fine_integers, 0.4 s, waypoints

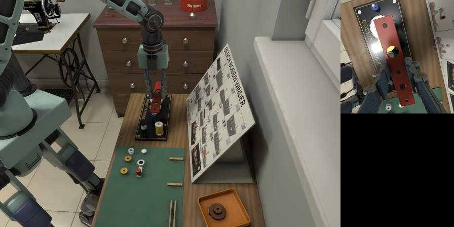R 349 365 930, 0 0 -100, 92 40 0, 31. Base. Camera 766 -279 1512, -37 65 -67, 89 46 -4
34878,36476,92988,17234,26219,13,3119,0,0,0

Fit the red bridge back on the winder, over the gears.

31900,39797,90962,17246,26262,27,20,-20,1,0
